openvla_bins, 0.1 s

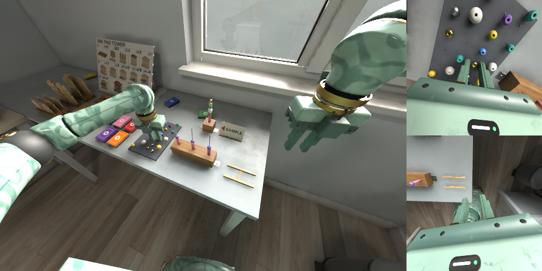R 230 24 333, -1 67 74, 99 11 -9, 26. L -206 12 597, 0 66 75, 99 10 -10, 21. Base. Camera 476, 0 -67 -74

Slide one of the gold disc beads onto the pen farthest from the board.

128 128 128 128 128 128 61 128 128 128 128 128 128 48 128 128 128
